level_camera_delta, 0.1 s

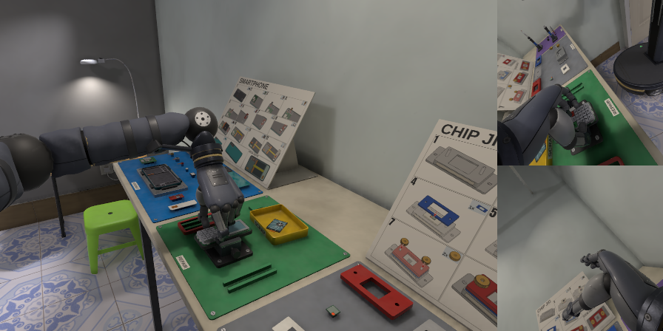R 229 122 -6, 25 -9 96, 87 -41 -27, 96, tips 15 -12 123, 21 106 124, 4 106 125, -13 107 122, -28 104 102. L -69 366 527, -7 100 -1, -52 -3 85, 19, tips 17 -23 107, 17 -69 108, 6 -45 62, -10 -42 56, -22 -42 51. Camera 406, 0 38 93, 100 -1 0

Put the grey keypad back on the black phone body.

R500500500 L500501500500500500498t500500499i500500499m500500500r500500500l501501501
